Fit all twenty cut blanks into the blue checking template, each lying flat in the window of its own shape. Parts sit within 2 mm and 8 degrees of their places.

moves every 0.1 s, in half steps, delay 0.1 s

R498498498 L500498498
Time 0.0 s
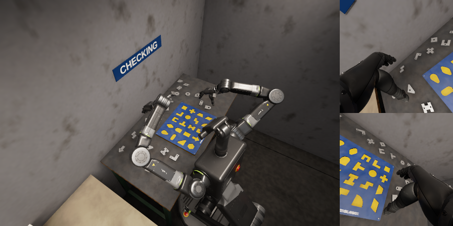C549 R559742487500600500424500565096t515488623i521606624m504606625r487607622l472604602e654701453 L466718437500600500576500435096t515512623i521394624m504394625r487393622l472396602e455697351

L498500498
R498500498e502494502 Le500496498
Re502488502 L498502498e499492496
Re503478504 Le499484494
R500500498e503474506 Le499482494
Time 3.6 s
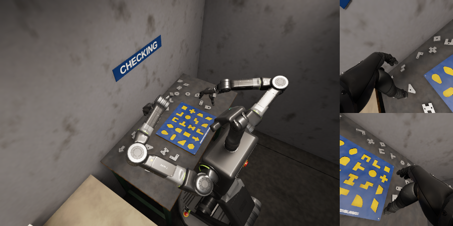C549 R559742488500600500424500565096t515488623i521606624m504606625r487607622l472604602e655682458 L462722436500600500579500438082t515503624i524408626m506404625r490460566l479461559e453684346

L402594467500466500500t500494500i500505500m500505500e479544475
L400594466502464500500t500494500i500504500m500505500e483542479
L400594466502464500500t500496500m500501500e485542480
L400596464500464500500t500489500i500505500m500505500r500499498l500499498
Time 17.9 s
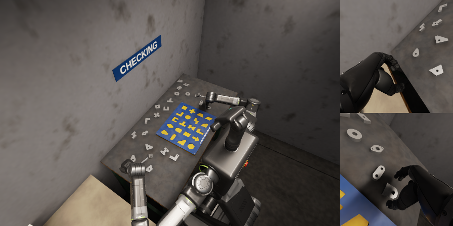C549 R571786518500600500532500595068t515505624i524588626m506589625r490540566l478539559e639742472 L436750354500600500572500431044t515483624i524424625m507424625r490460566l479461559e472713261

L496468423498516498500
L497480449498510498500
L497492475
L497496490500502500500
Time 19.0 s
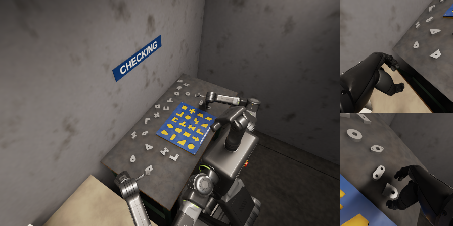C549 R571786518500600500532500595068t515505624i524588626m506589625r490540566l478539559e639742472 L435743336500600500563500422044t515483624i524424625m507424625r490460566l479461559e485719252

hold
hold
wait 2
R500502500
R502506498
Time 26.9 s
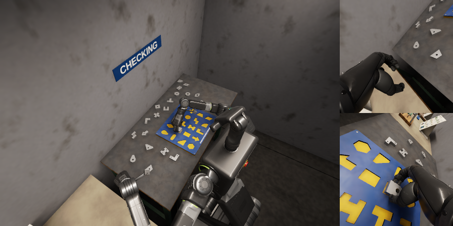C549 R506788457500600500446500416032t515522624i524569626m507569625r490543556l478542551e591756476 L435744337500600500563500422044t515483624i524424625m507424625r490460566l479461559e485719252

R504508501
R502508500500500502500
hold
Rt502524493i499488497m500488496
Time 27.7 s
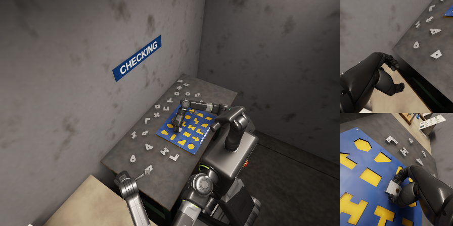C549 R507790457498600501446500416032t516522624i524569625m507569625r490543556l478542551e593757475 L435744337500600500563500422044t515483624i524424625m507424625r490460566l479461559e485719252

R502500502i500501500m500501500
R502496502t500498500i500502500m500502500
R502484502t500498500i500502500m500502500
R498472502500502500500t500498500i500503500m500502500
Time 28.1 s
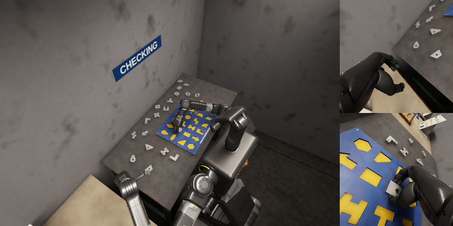C549 R507790457499600501446500416036t515519624i524571626m506571626r490543556l478542551e593757475 L435744336500600500563500422044t515483624i524424625m507424625r490460566l479461559e485719252

R484460500500508500500t500493500i500508500m500508500r500500503l500499503
R462460495500518500500t500495500i500508500r500499503
R426468492500536500500r500498507l501498506
R397484488498550500500r500499504l501499504
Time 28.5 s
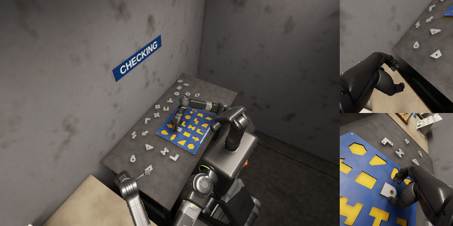C549 R502783457499600501439500421050t515514624i524579625m506579626r490542558l478541553e587755476 L435743337500600500563500422044t515483624i524424625m507424625r490460566l479461559e485719252

R373496485498560500500l500500503
R365504484500564500500r500500502l500500502
R363508484500568500500
R363510484500568502500r500500502
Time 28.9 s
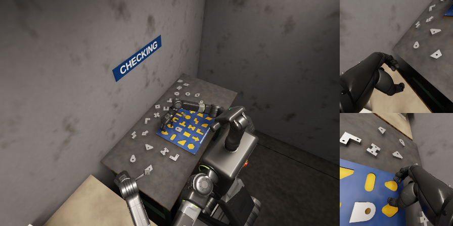C549 R478782454500600500414500450051t515513624i524580625m506580626r490541563l478540557e569755470 L435744337500600500563500422044t515483624i524424625m507424625r490460566l479461559e485719252

R363512484500568502500r500500502l501500501
R365514484502566502500
R375514485502562500500l500500501
R391518487502554500500r500499501l500499501
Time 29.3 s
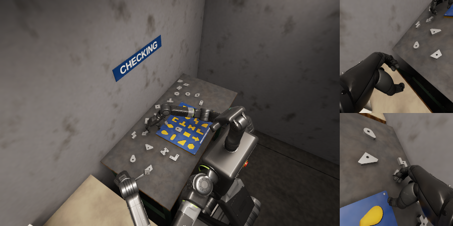C549 R452785451501600499400501491051t515513624i524580625m506580626r490541565l479540559e549752458 L435744337500600500563500422044t515483624i524424625m507424625r490460566l479461559e485719252

R420522491502540502500
R450528495502526502500e459482462
R478520499502514502500e480488483
hold
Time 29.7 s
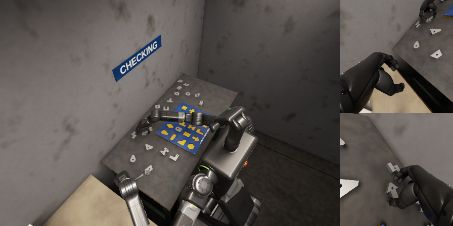C549 R438789450501600499401501514051t515513624i524580625m506580626r490540566l479539560e540749451 L434744336500600500563500422044t515483624i524424625m507424625r490460566l479461559e484719252

hold
hold
hold
hold
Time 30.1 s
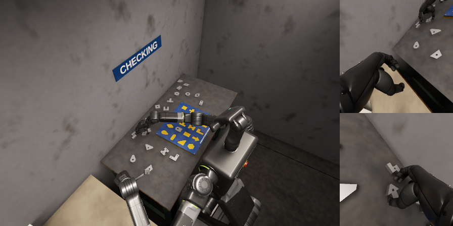C549 R437790450500600500401501517051t515513624i524580625m506580626r490540566l479539560e539748450 L435744337500600500563500422044t515483624i524424625m507424625r490460566l479461559e484719252

hold
R504498501
hold
hold
hold
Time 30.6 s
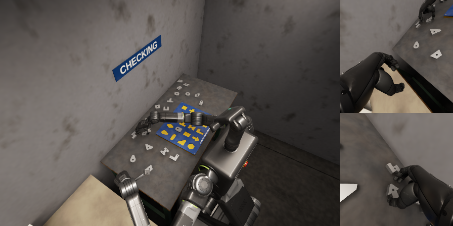C549 R437790450500600500401500516051t515513624i524580625m506580626r490540566l479539560e540748450 L435744337500600500563500422044t515483624i524424625m507424625r490460566l479461559e484719252

R504510503t500506500i500494500m500494500
R505520505t500511500i500489500m500488500
R505520505t500512500i500488500m500487500
Rt500511500i500487500m500487500
Rt500510500i500494500m500494500
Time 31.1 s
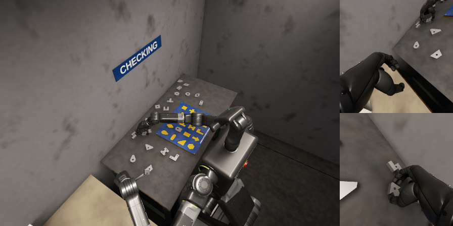C549 R438793450500600500401500516033t515522624i524570626m506570626r490540566l479539560e540749450 L435744337500600500563500422044t515483624i524424625m507424625r490460566l479461559e484719252

Rt500498500m500500499
R502498500t501511497i499494498m500494497r500500499l500500499
R504494501t502523492i498488496m500488494r500500497l501500497
R518480498500492500500t503531489i497486495m499485494
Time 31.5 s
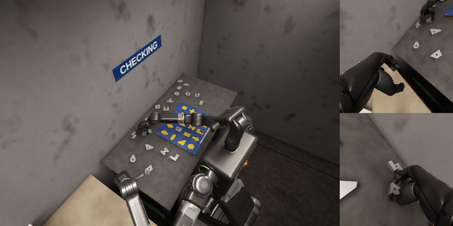C549 R438793450500600500401500516026t515525625i524566626m506566625r490540566l479539559e540749450 L435744337500600500563500422044t515483624i524424625m507424625r490460566l479461559e484719252

R539464497500482500500t503531488i497485495m499485494r500500497
R572460494500464500500t503531488i498484495m499483494r500500497l501501497
R602464490500448500500
R623474486498438500500t503530489r500500497
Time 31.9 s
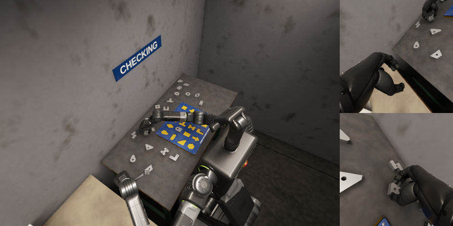C549 R447788449501600500400501501023t515527624i524565625m506565626r491540561l479539555e550753459 L434744337500600500563500422044t515483624i524424625m507424625r490460566l479461559e484719252

R631476485498434500500t503528490i498485495m499485493r500500497l500500498
R633480484498430500500t502525491i498487496m499486494l500500498
R633480484498430500500t502522493i498489497m499488495r499501498l500500498
R633482484498430498500t502521494m499489496r499501498l500501498
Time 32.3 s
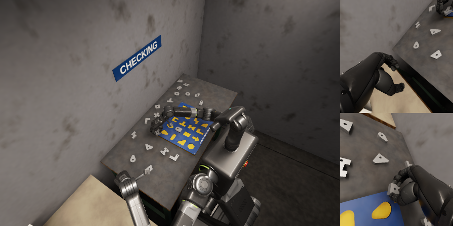C549 R471784446499600500409500459023t515527624i524565625m506564626r491540558l479540553e569756469 L435744337500600500563500422044t515483624i524424625m507424625r490460566l479461559e485719252

R633484484498432498500t502520494i498490497m499490496e579492539
R631484485498432498500t501519494r500501499l500501499
R633484486498430498500t501518495i499491497r500502499l500501499
R633486486498430498500t501519494i499490497
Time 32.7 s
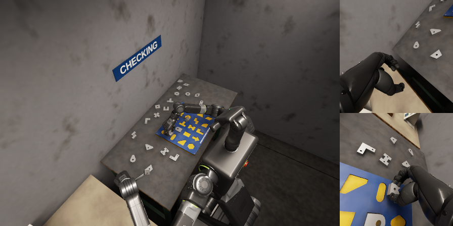C549 R496781442500600501436500424023t515526624i524565626m506564626r490541557l479541551e584754475 L435744337500600500563500422044t515483624i524424625m507424625r490460566l479461559e485719252

R633490484498430498500t502522493m500489495
R633498486498432500500t502523493i498489497
R631506485498432500500t502524492m500488495
R621512488498438498500t502525492i498488496r500501500
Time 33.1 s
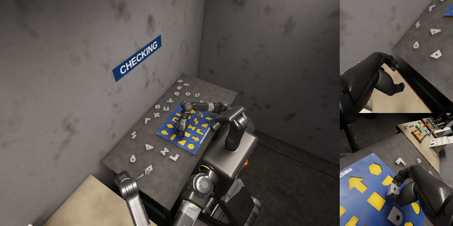C549 R521780439499600500475500403023t515526624i524565625m506564626r490542556l478541551e598753478 L435744336500600500563500422044t515483624i524424625m507424625r490460566l479461559e485719252

R604516490498446498500
R576522492498460498500
R549528495500474498500
R525526497500486498500
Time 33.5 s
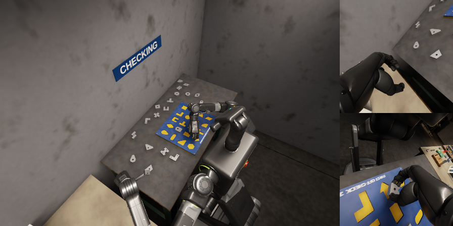C549 R539784436500600500508500400023t515526624i524564625m507564626r490543556l478541551e606753478 L435743336500600500563500422044t515483624i524424625m507424625r490460566l479461559e485719252

R510518501t502524492
R502510502
hold
hold
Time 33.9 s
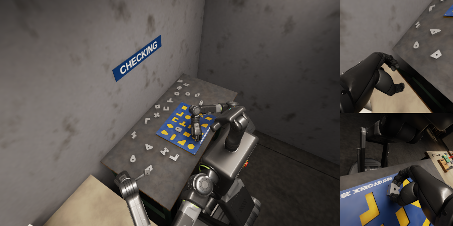C549 R541787436500600500512500401023t515526624i524564625m507564626r490543556l478541551e607753477 L435744336500600500563500422044t515483624i524424625m507424625r490460566l479461559e485719252

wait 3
R500498502
hold
hold
R498504502497500504500t502523493i499489497
R498508502495502507500
R500512502
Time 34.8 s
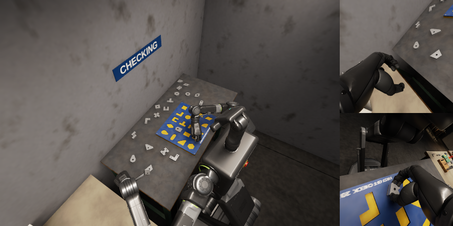C549 R541788436499600499511499401023t515526624i524564625m507564626r490543556l478541551e608754477 L435744336500600500563500422044t515483624i524424625m507424625r490460566l479461559e485719252

R500510502497500504500
R500506502
R500504502
Rt502522494i498490497m499489496
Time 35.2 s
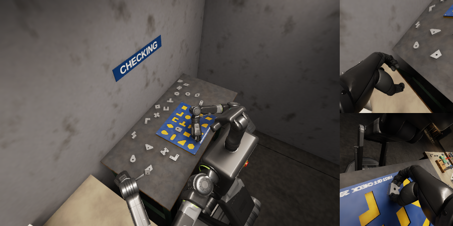C549 R541789436497600498511498401023t516526624i524564626m507564626r490543556l478541551e609754477 L435743336500600500563500422044t515483624i524424625m507424625r490460566l479461559e485719252

hold
hold
R502500502498502500500
R502498502
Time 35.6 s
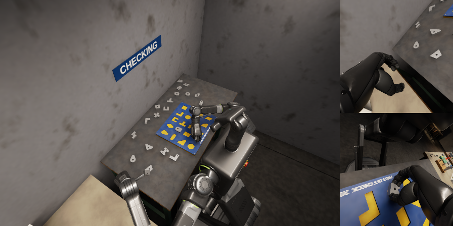C549 R541789436496600498511498401023t516526624i524565626m506564626r490543556l478541551e609754477 L435744336500600500563500422044t515483624i524424625m507424625r490460566l479461559e485719252

R502500502
R500504502
R500506502
hold
